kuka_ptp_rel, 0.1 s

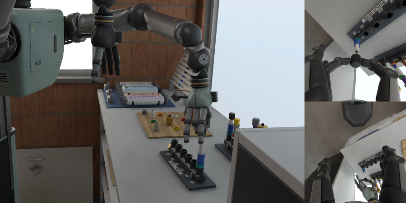R joints 141 25 -103 126 -68 43 104, 361 -67 360, 0 0 -100, 0 100 0, 126, tips 0 -75 145, 23 74 147, 0 74 147, -23 74 147. L joints 104 0 -112 58 -69 20 44, 673 -8 185, 14 -9 -99, 28 96 -5, 18, tips 0 20 129, 23 -79 145, 0 -16 130, -23 -79 144. Torso joints 799. Base. Camera 711 -1074 573, -18 95 -27, 98 20 4

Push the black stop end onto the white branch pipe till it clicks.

L: PTP_REL {A1 -0.40, A2 -1.23, A3 -0.89, A4 -1.95, A5 -0.25, A6 0.98, A7 -1.22}
L: GRIP(3.2)
